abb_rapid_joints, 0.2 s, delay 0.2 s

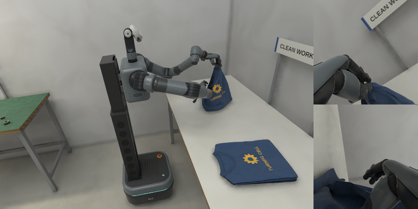R joints 74 39 -97 79 -98 -20 136, 615 111 917, 76 37 -53, -14 89 42, 71, tips 17 3 124, 28 91 125, 6 91 125, -17 91 121. L joints 48 21 -31 102 0 -87 48, 684 77 1126, 40 3 -92, -91 -7 -40, 0, tips 21 -48 121, 25 -69 128, 6 -54 126, -13 -47 121. Torso joints 662. Base. Camera 78 -1249 1655, 7 86 -51, 98 -14 -11
T_ROB_R: MoveAbsJ [73.6,39.0,-96.8,79.3,-98.2,-20.2,136.2], vmax, fine, tool0;
T_ROB_R: g_MoveTo 71.4;
T_ROB_R: Set_thumb [16.8,2.7,123.8];
T_ROB_R: Set_index [27.6,90.7,125.0];
T_ROB_R: Set_middle [5.6,90.5,124.9];
T_ROB_R: Set_ring [-16.5,90.9,120.7];
T_ROB_L: MoveAbsJ [48.2,20.7,-30.8,101.9,0.4,-87.1,47.9], vmax, fine, tool0;
T_ROB_L: g_MoveTo 0.0;
T_ROB_L: Set_thumb [20.6,-48.3,120.7];
T_ROB_L: Set_index [25.4,-68.7,128.5];
T_ROB_L: Set_middle [5.6,-54.4,126.1];
T_ROB_L: Set_ring [-12.6,-47.3,121.3];
Set_torso [662.3];
Set_base [0.0,0.0,0.0];

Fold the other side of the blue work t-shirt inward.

T_ROB_R: MoveAbsJ [75.1,35.4,-98.9,73.5,-101.4,-21.6,142.0], vmax, fine, tool0;
T_ROB_R: g_MoveTo 71.3;
T_ROB_R: Set_thumb [16.9,3.4,123.8];
T_ROB_R: Set_index [27.5,90.9,125.0];
T_ROB_R: Set_middle [5.6,90.7,124.9];
T_ROB_R: Set_ring [-16.5,91.0,120.7];
T_ROB_L: MoveAbsJ [48.2,20.7,-30.8,102.0,0.4,-87.2,47.9], vmax, fine, tool0;
T_ROB_L: Set_thumb [20.0,-58.4,116.0];
T_ROB_L: Set_index [25.4,-72.8,128.5];
T_ROB_L: Set_middle [5.6,-46.0,122.2];
T_ROB_L: Set_ring [-12.1,-47.3,121.3];
